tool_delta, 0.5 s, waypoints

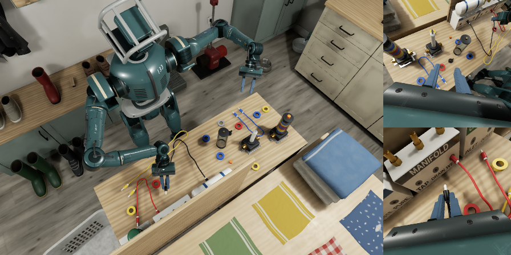R -145 1195 346, 6 75 -66, -100 0 -9, 13. L 274 999 793, -13 77 -63, -98 -1 20, 35. Base. Camera 1264, -1 87 50, 100 1 0

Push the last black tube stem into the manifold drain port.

R528506521527501468487 L500500499500500499500 B500500500
